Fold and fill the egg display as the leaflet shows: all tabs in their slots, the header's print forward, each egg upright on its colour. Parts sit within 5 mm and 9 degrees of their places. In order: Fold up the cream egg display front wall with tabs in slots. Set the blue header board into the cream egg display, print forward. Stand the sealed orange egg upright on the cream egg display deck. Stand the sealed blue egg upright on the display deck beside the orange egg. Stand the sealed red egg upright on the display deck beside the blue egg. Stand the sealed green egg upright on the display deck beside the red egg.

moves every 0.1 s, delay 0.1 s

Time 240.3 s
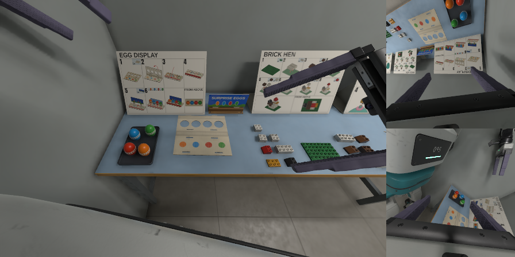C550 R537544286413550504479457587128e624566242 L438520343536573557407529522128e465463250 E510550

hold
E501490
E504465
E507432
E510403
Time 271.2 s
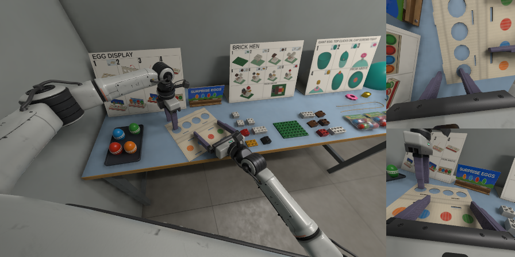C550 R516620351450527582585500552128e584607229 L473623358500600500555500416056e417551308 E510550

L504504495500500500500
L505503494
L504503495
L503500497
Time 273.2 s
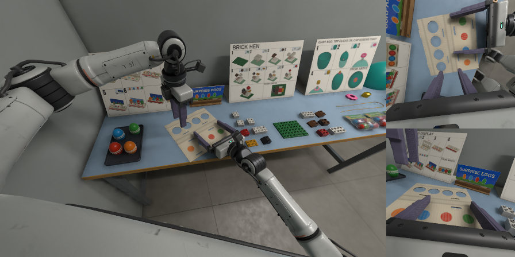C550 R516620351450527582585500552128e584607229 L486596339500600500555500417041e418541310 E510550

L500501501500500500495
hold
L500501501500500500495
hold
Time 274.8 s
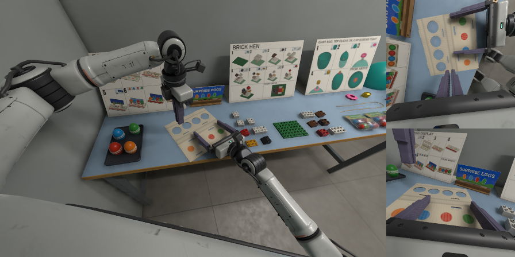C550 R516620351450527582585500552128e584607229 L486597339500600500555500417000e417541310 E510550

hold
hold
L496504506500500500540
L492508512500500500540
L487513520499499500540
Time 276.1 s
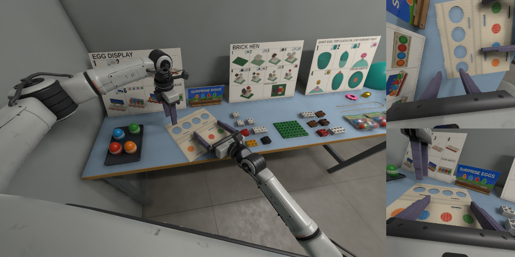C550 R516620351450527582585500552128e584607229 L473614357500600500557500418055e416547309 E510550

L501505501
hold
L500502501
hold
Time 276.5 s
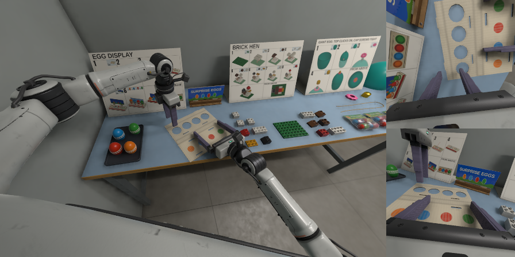C550 R516620351450527582585500552128e584607229 L473616357500600500557500418055e416548309 E510550

hold
hold
L500506501
L500513501
L501516500
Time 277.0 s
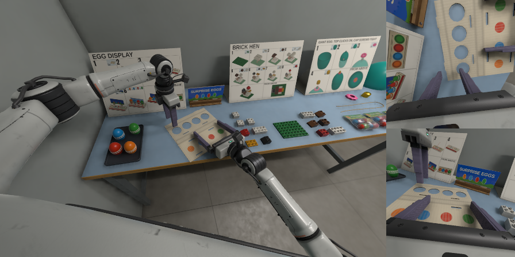C550 R516620351450527582585500552128e584607229 L473618357500600500557500418055e416549308 E510550

L501516500
L502514500
L502511499
L503506497
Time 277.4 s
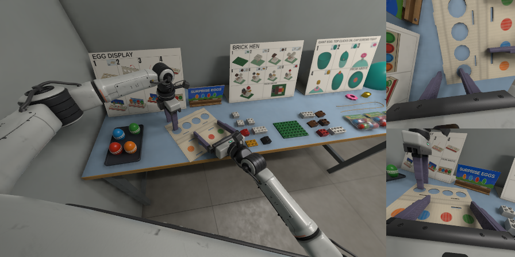C550 R516620351450527582585500552128e584607229 L473623357500600500557500418055e417551308 E510550

L504505495
L505504493
L505503493499500500500
L503501496
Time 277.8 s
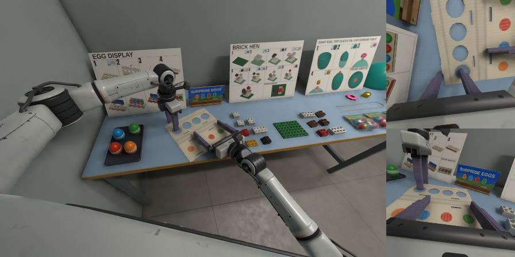C550 R516620351450527582585500552128e584607229 L474623355500600501557501418055e416552308 E510550

L503498497
L503493497
L503488498
L504483497
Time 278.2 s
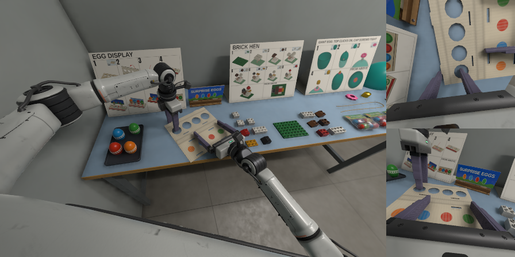C550 R516620351450527582585500552128e584607229 L475620355499600501557501418056e416550308 E510550

L505479494
L508474491
L511472487
L515471482
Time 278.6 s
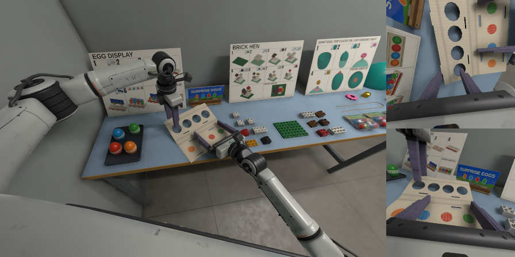C550 R516620351449527582585500553128e585607229 L476609352499600501558502418057e415546309 E510550

L518472478499501499495
L521476474
L521483472
L517490477497501499495
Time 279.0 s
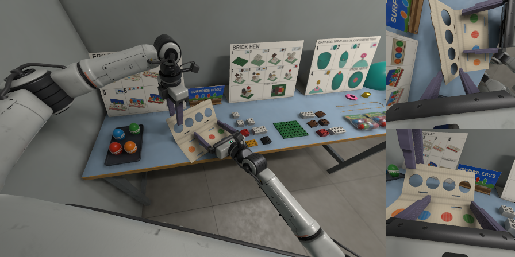C550 R516620350449527582585500553128e585607229 L483598342499600502558503418052e417542310 E510550

L512494484
L507498491498501499495
hold
L501502499499500499495
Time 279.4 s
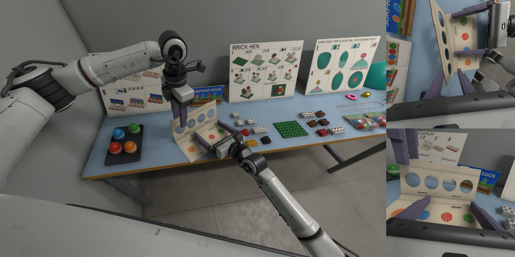C550 R516620350449527582585500553128e585607229 L486596338499600501557501418044e418541310 E510550

hold
L501501500499501500495
hold
L501501500499500499495
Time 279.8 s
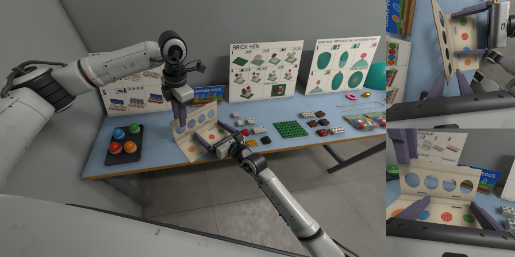C550 R516620350449527582585500553128e585607229 L486596338499600501557501418034e418541310 E510550

hold
L501501500499500500495
hold
L501501500500501500495
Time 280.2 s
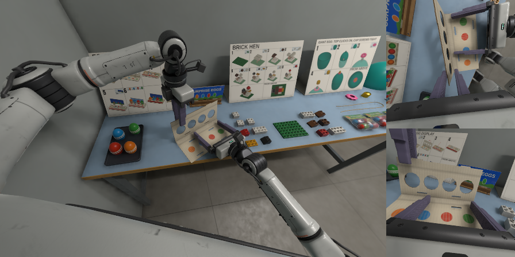C550 R516620350449527582585500553128e585607229 L486596338500600500558501418025e418541310 E510550

hold
L500501500499500500495
hold
L500501500499500500495
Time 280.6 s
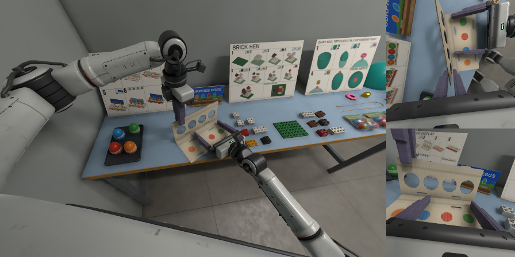C550 R516620350449527582585500553128e585607229 L486596338500600500557501418016e418541310 E510550

hold
L501501500500501500497
hold
L500501500500500500497
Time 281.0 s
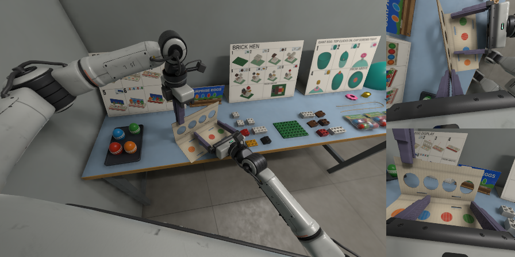C550 R516620350449527582585500553128e585607229 L486596338500600501557501418006e418541310 E510550

hold
hold
hold
L500501501499501500500
hold
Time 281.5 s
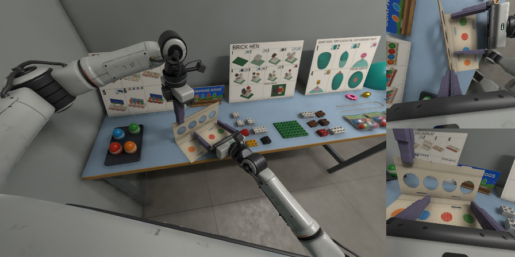C550 R516620350449527582585500553128e585607229 L486596338500600500558500418002e418541310 E510550

hold
L496503506504500503500
L491505513508499506500
L488508517511499508500
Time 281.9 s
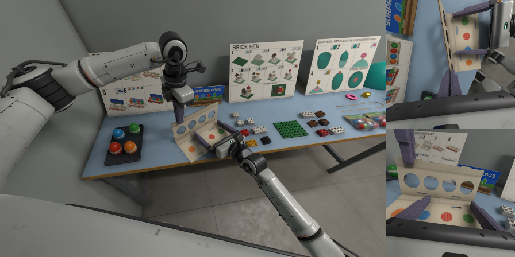C550 R516620351449527582585500553128e584607229 L485597340496600506558507419002e418541310 E510550

L486511520514500510500
L486514520516500511505
L487518519516500512500
L488521517516500512500
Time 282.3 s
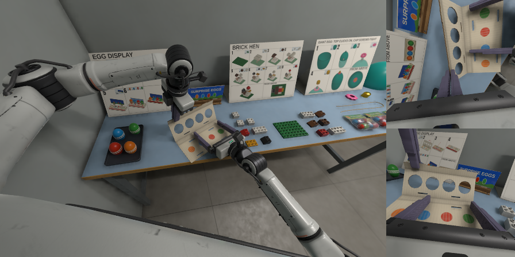C550 R516620351449527582585500553128e584607229 L479602348481594527555534424004e419541311 E510550

L490524515515500511500
L492526512515500511500
L493527509514500511500
L495525507512500510500
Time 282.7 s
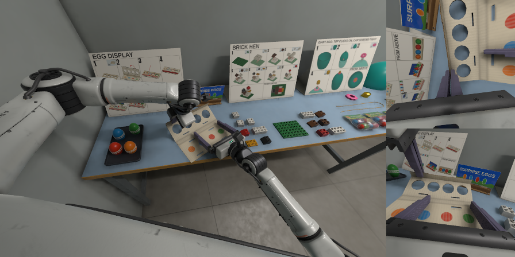C550 R516620351449527582585500553128e584607229 L475612353466581548548559435004e425545311 E510550

L497522505509500507500
L498512503500500501500
L498503502490500494500
L498497502484500490500
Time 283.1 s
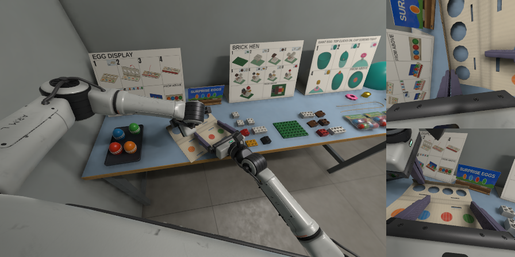C550 R516620351449527582585500553128e584607229 L475616354466580549547560435003e425547311 E510550

L498495503483500488537
L498495502483499488500
L498495502483499488500
L498495502483500488500
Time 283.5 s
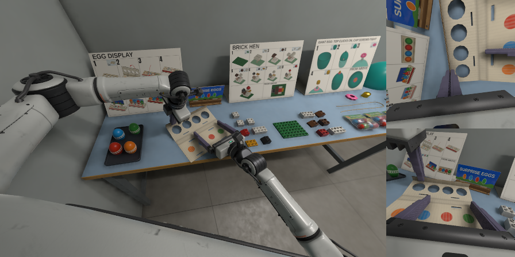C550 R516620351450527582585500552128e584607229 L475613354483596524556530423011e417545310 E510550

L499495502484500489500
L500497501489500492500
L500499501495500496500
hold
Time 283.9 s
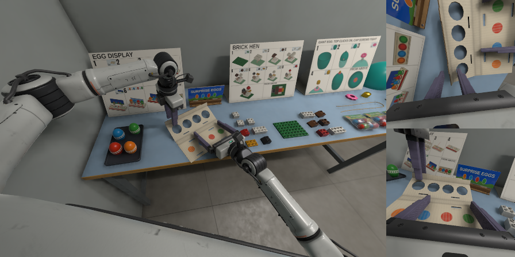C550 R516620351450527582585500552128e584607229 L474612354495600507558509419040e415545309 E510550

L501501501
hold
hold
R501511499496498498500 L500501501500500500540
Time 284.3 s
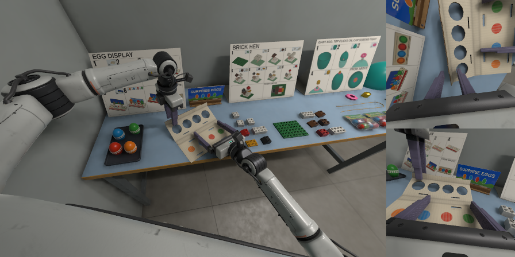C550 R516620351450527582585500552128e584607229 L474612354495600508558509419040e415545309 E510550

R501506498496497497500 L501501501500500500540
R501499493496496497500 L503501497499500500540
R502494485496495497500 L505501492498500499540
R504492473496497497500 L508501488497500498540
